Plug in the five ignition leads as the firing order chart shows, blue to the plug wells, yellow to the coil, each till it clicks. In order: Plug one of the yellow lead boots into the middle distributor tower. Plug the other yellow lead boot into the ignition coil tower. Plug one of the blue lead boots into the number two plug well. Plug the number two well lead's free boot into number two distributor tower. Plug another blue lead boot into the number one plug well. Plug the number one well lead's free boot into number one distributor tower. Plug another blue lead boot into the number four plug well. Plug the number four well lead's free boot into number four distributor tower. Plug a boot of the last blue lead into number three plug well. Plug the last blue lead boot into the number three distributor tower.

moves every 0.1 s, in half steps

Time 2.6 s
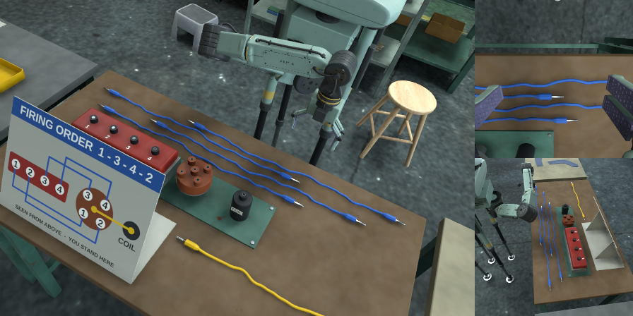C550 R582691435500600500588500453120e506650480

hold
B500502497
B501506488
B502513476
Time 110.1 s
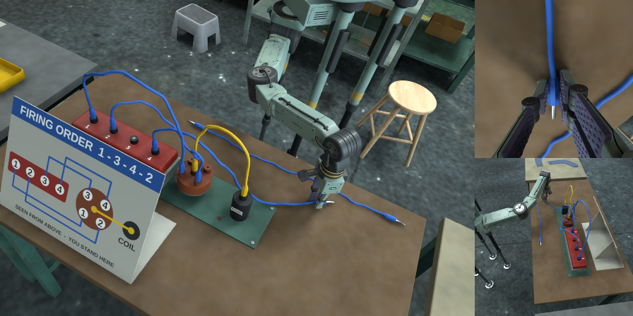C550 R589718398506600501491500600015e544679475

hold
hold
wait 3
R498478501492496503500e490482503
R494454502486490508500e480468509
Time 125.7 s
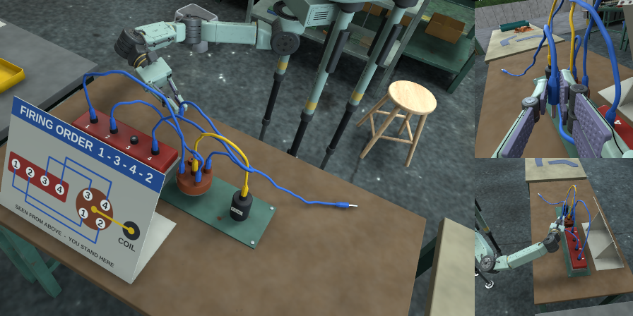C550 R482672433560522423420512442015e481688556

R443526496485554506500
R437534515486554508500
R432538536491552504500
R429538548493554500500
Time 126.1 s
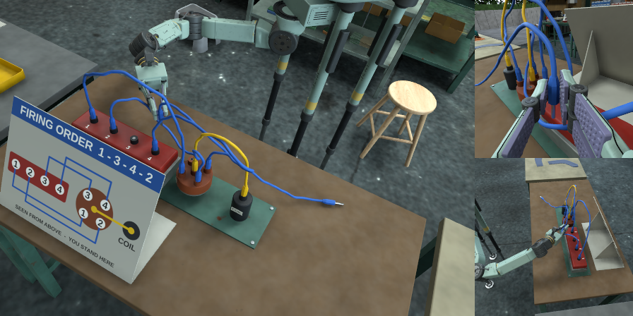C550 R468679437526516405403506475015e482694574

R431534544493554497500
R440526530493552497500
R455514502494544499500
R473502480492538503500
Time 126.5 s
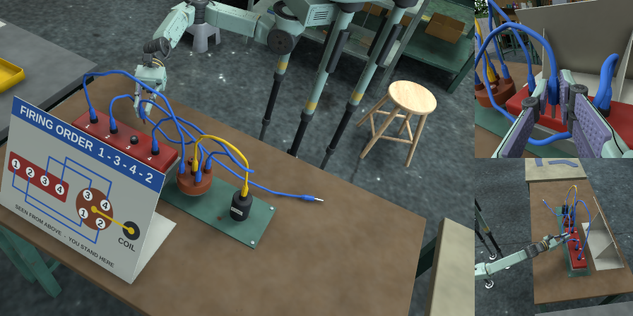C550 R457684441492511401401507509015e485684589

R482496464492534506500e516310454
R488494455493532507500e527316420
R488490452497530510500e528358404
R492490457499524508500e524404417
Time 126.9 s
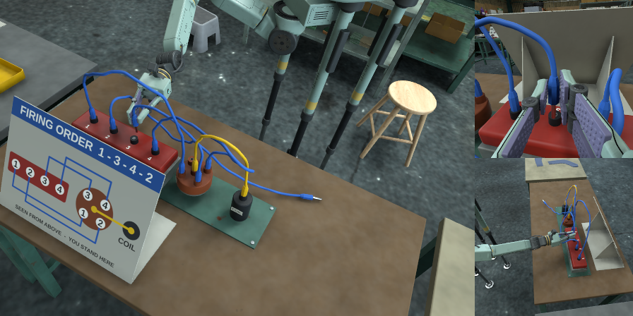C550 R455683432471506405404502529015e489650576

R493492473502518506500e518444443
R497496485e511474470
Re503492490
hold
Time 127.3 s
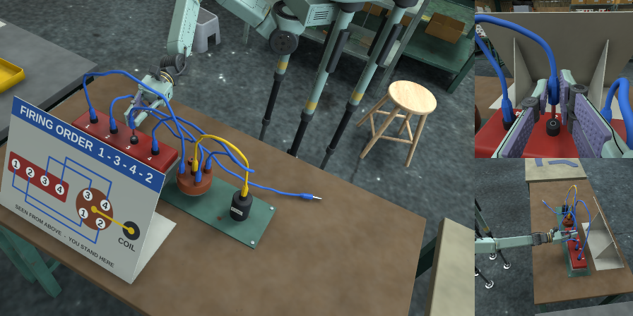C550 R454682429465506407406500535015e492643568

hold
hold
R499506498
R500512497501500502500e494512499
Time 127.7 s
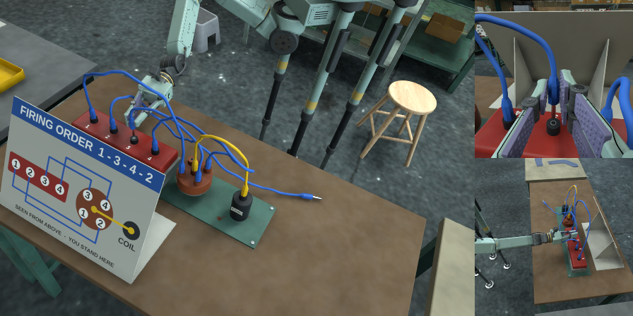C550 R454682429465506406406500535015e491643568

R500516497e491518501
R500516500e491520504
R500518500e487526506
R500522500e487530506
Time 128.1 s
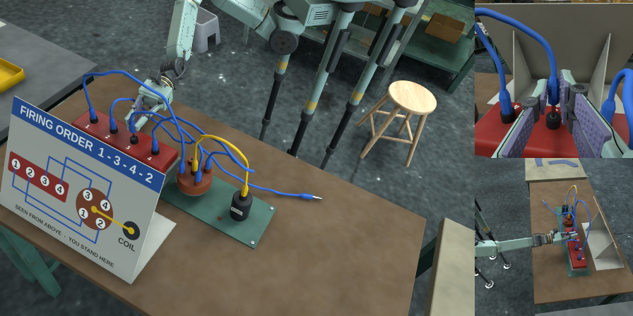C550 R454686429465507407406499535015e490647568

R500526500e486534505
R500528500e486534505
R499532498e487532502
R499534498
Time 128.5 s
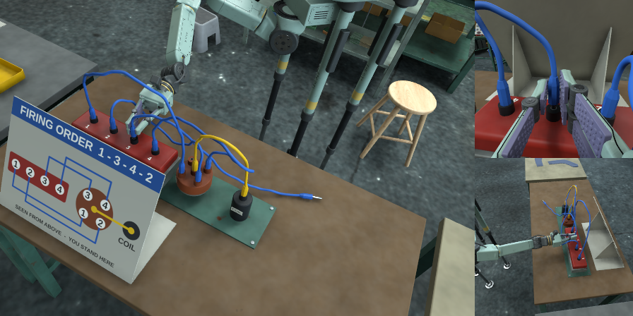C550 R454690429465505406406499535015e487654569

R499536498
R499538498
R499528498
hold
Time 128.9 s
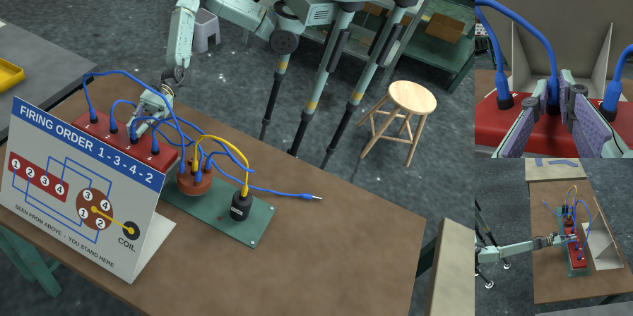C550 R454693429465505407406499535015e486657569

R499512498
R499500498
R499498498
hold
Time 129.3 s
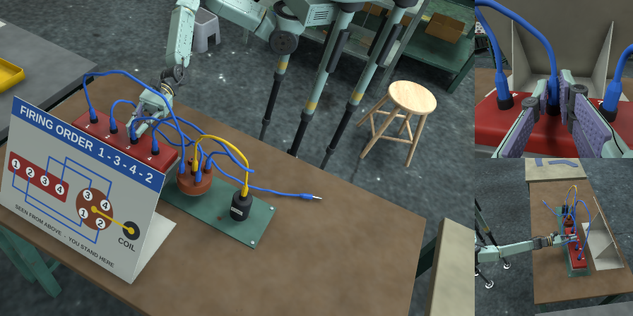C550 R454693429465506406406499535015e486655569

hold
hold
R500498500502500499510
R500498500500500500508
R500500500500500500500
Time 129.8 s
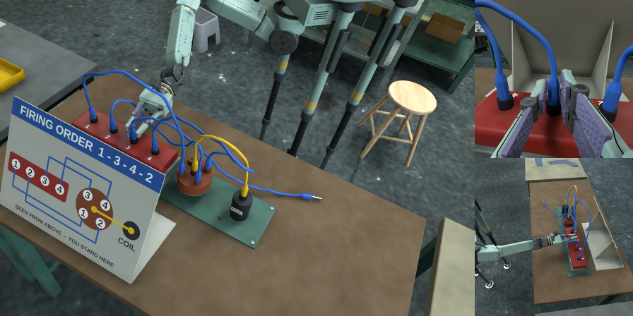C550 R454692429465507406406499535017e487654569

hold
R501500502
R510492517492504499500e498514521
R519482541483510497509e495532545
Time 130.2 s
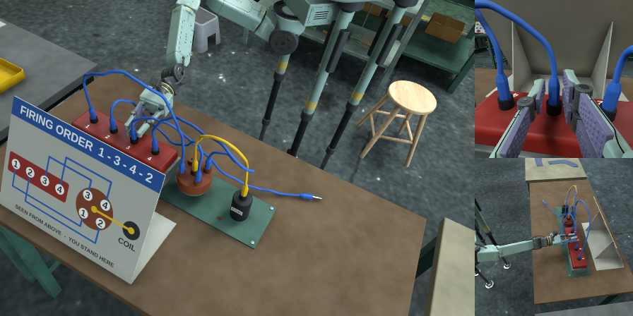C550 R455692430464505407407500536023e487655571

R523472570474516494500e499538567
R522460587467522491500
R524450596464526487500
R524440589461526483500
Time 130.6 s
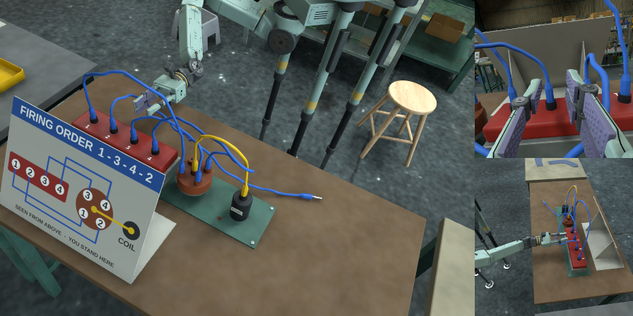C550 R460684447451490414413515548032e487661585

R527424569458524483500
R536410548457524481500
R549406521459520477500e490506473
R560412499463514472500e485496447
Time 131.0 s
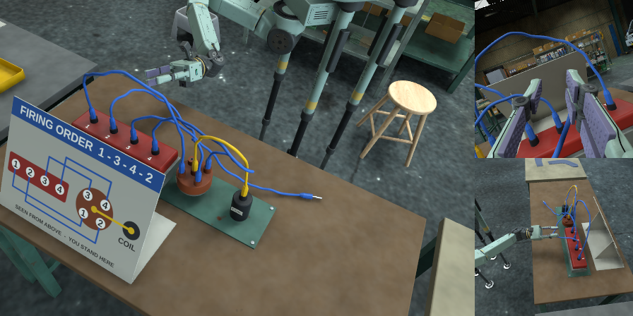C550 R467667457435475428426541553032e487664588

R573430478473506465500
R586446466480500458500
R594476456492496454500
R593502449502490454500
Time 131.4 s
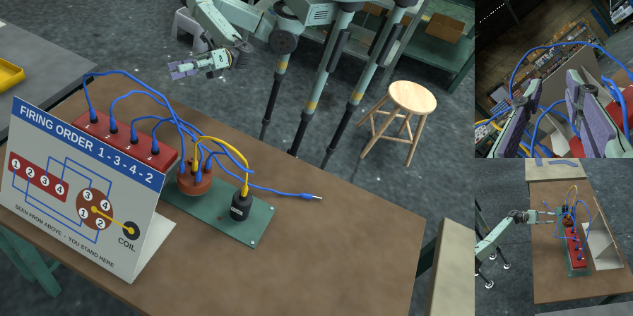C550 R484656451428486432443567547032e484662572

R594522443510486456500
R592534442516486460500
R590538444519486462500e506492412
R590542444522486462500e510490414
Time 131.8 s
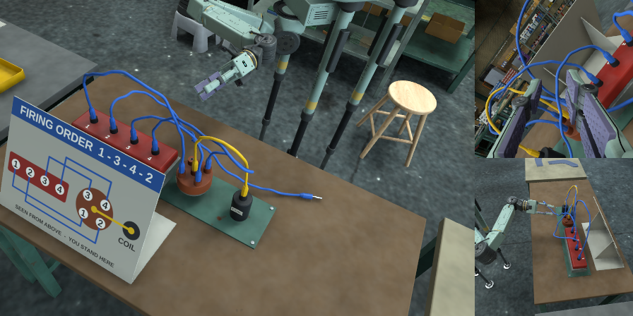C550 R501661441433511426458576549032e484661553

R588542448525488465500
R592544447527488466500
R591544448528490468500
R589542449527492469500
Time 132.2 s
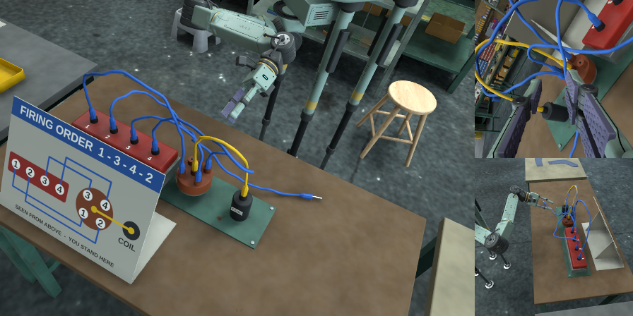C550 R522671429448543426474574562032e489660534

R590542451528494470500
R592544450531494471500
R593544451532494472500
R591542452532496472500e557504411
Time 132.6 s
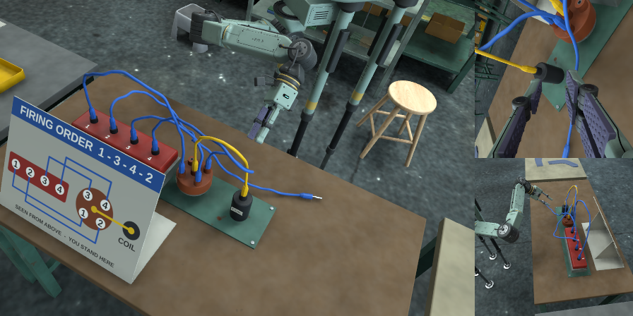C550 R539679420460565435485565574032e498661514

R594542453534498471500e564504413
R591542455535498473500
R590546458535498473500
R590550458536500472500
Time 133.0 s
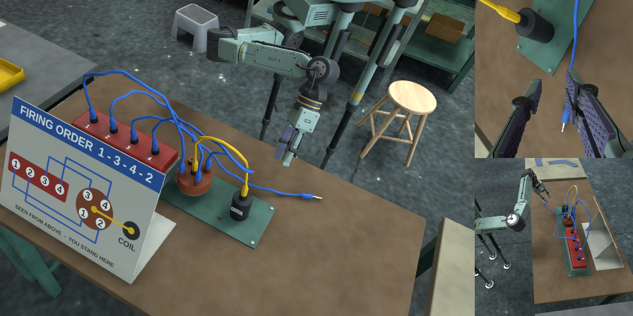C550 R560689409478587456496544590032e512663496

R585554462538502471500
R575554467540502469500
R560552474538502471500
R542546483534504476500
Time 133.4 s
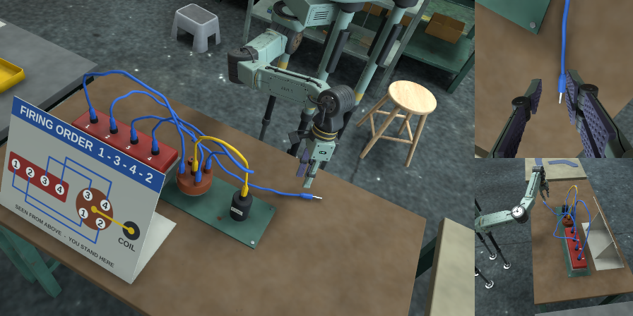C550 R576700402497599484504516599032e529670482

R525536490526504482500
R515526494520502486500
R506514498
hold
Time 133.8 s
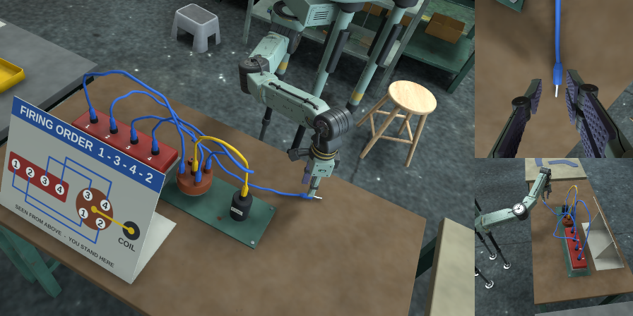C550 R580706401507600499506500600032e537673478

R500500500
hold
hold
hold
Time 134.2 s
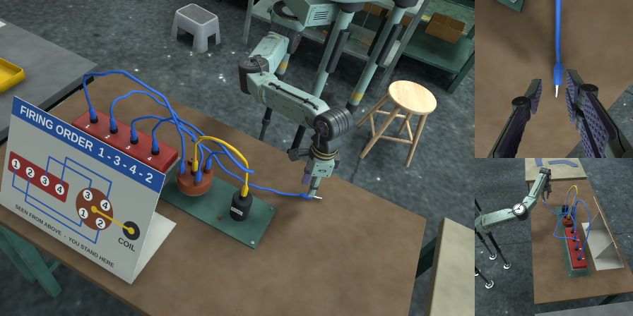C550 R580706401507600499506501600032e537673478

R498508504502504499500
R499518508502506499500
R497524510501508502500e483508507
R497524510501508502500
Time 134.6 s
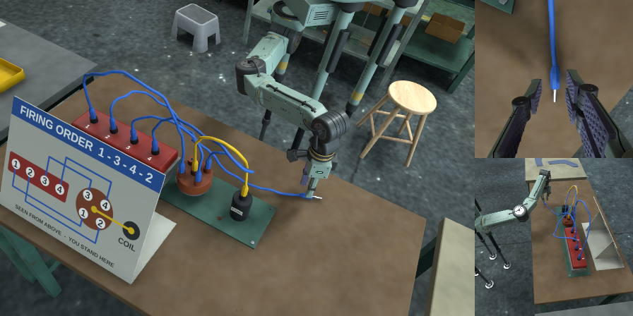C550 R580710402506600499511500599032e535675479

R499530506
R501538502
R500534500
R498528501
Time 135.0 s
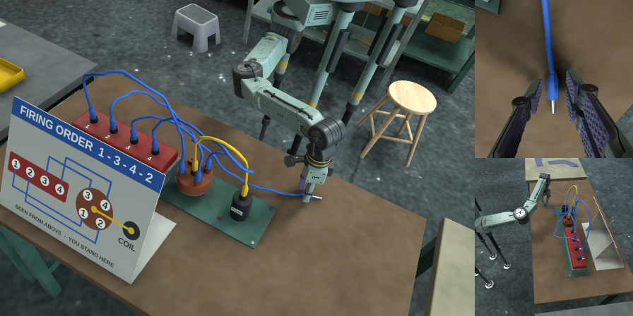C550 R580717403507600499512500599032e533679479

R500516500
R500508500
hold
R500502500500500500468
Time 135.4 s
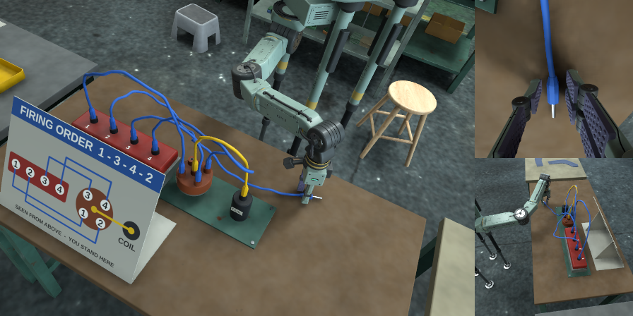C550 R580718403507600499512500599032e532680479

hold
hold
hold
hold
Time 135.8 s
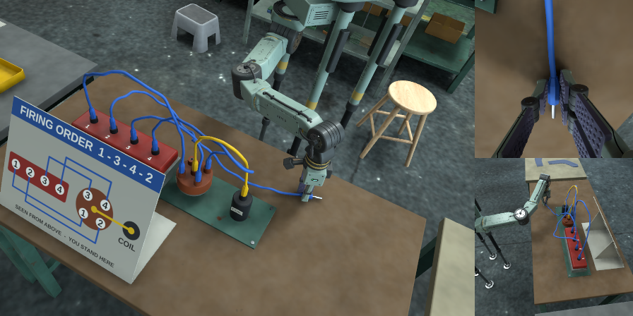C550 R580718403507600499512500599015e532680479

hold
hold
hold
hold
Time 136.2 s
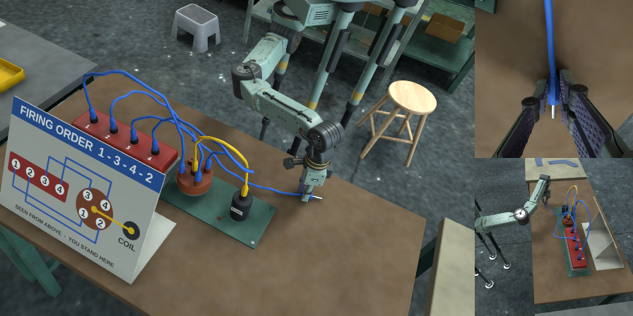C550 R580718403507600499512500599015e532680479

hold
R500478500494494502500
R496454501487486506500
R479438505482476516500
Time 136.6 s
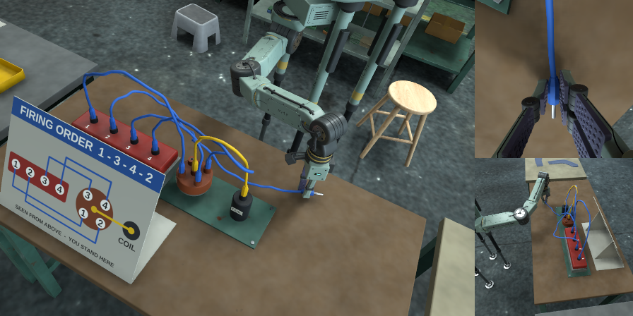C550 R579714403505600495508504600015e531678480

R461440511477468523500e461456528
R441448517478462528500
R427454522479462529500
R419460523480464534500
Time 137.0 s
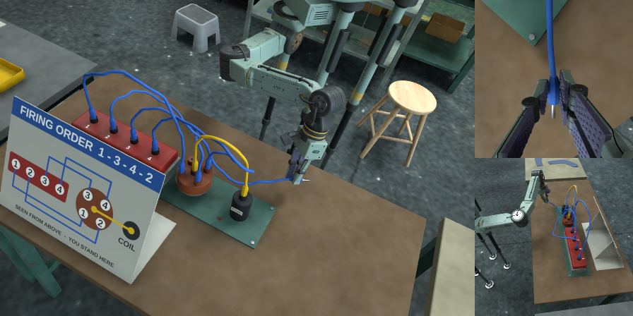C550 R566702407488596476477520595015e521670487

R414464524479466537500
R412466525479468539500e436468565
R414466524478472538500
R416468520477476541500
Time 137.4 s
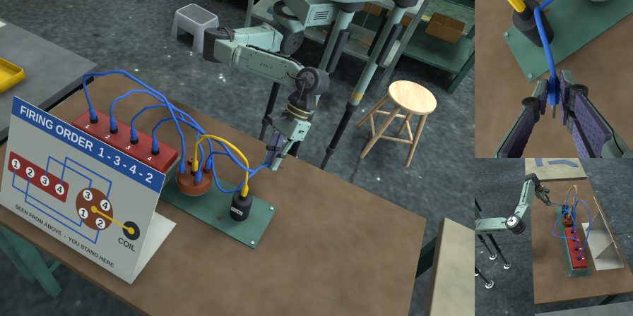C550 R551696411472587459453525584015e508665500

R416468520476478542500
R419472518477482543500
R421470517475486545500
R426474513475490545500
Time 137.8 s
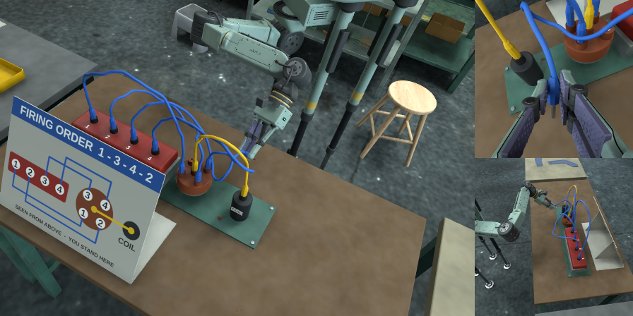C550 R533689415455566440434521572015e497661515

R428474512474494546500e474476560
R426478510473500548500
R431480507476506546500
R430486501477510548500e496496512
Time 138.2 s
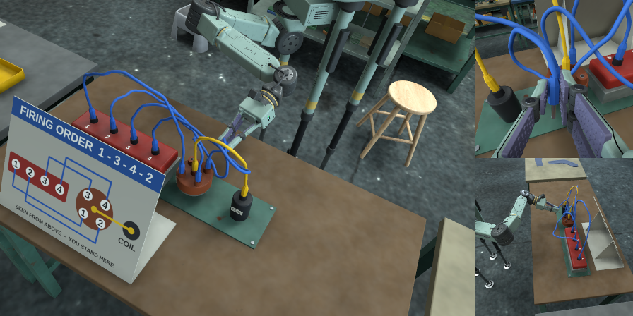C550 R517684417437532430428508569015e494656525

R430490498479514547500e495522496
R443494496483514539500e496526488
R457498494488512528500
R460500489493506517500
